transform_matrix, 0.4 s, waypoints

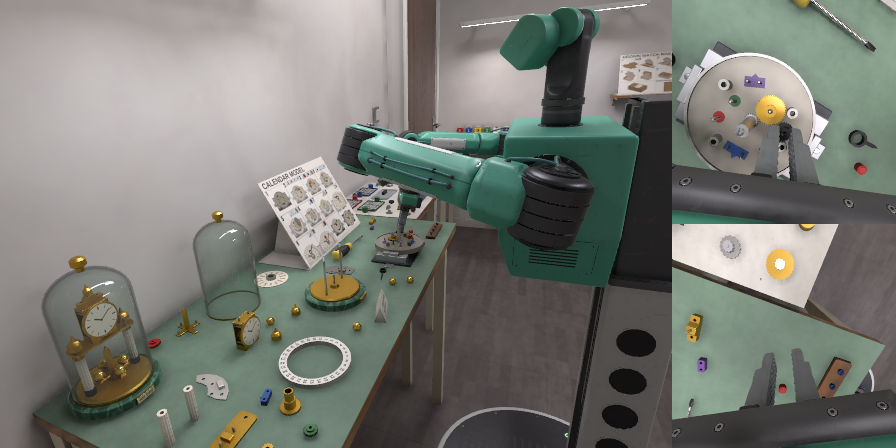R 499 -474 954, 0 0 -100, -86 -50 0, 18. L 460 -228 924, 22 8 -97, 36 -93 0, 11. Base. Camera 110 935 1383, 42 -84 -34, -90 -42 -7
right matrix: 0.504 -0.864 0.002 0.499 -0.864 -0.504 -0.001 -0.474 0.002 -0.001 -1.000 0.954; gripper: 0.018
left matrix: 0.908 0.357 0.220 0.460 0.347 -0.934 0.081 -0.228 0.234 0.003 -0.972 0.924; gripper: 0.011
base: 0.000 0.000 0.000

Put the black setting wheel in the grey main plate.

right matrix: 0.503 -0.864 -0.005 0.499 -0.864 -0.503 0.007 -0.474 -0.009 0.001 -1.000 0.954
left matrix: 0.913 0.344 0.220 0.460 0.334 -0.939 0.082 -0.228 0.235 -0.001 -0.972 0.912; gripper: 0.000
